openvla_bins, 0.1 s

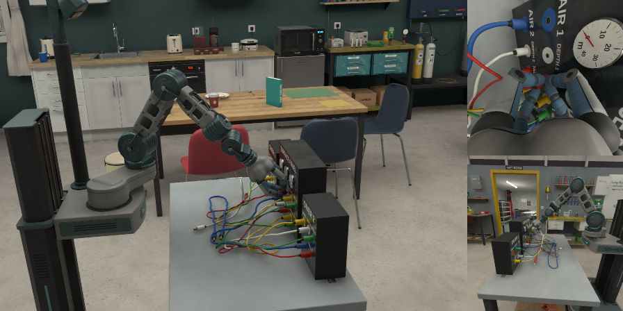R 175 118 1715, 69 63 35, 60 -24 -76, 3, tips 0 -13 154, 10 0 153, 0 9 153, -27 0 160. Base. Camera 862, -3 -94 -35

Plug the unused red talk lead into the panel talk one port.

128 128 128 128 128 128 15 128 126 128 130 128 128 128 130 128 126 128 127 128 128 128
